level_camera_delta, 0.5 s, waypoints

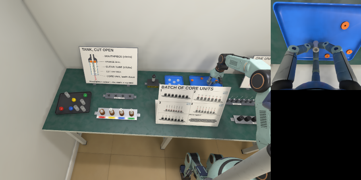R 580 956 683, 0 100 -1, -84 0 54, 14, tips 0 -16 146, 13 7 147, -12 7 146. Base. Camera 996, -1 84 54, 100 2 0

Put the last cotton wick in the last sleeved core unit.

R499460497500500500486t500505498i493497497m506496497
